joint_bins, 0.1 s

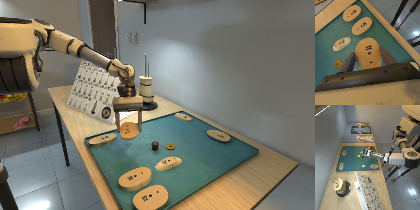R joints -79 104 110 126 -131 -60 -88, 541 14 107, -26 -54 -80, -90 44 -1, 69. Torso joints 680. Base. Camera 280 -532 447, 54 76 -37, 82 -57 2

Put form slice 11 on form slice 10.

134 130 123 119 130 110 145 152 129 128 128 128
